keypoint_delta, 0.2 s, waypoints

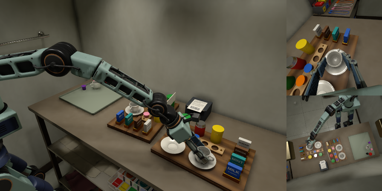R 227 567 562, 64 76 -3, -4 0 -100, 62. Base. Camera 1424, -1 49 87, 100 1 0

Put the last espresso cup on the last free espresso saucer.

R499480501501500500501500500
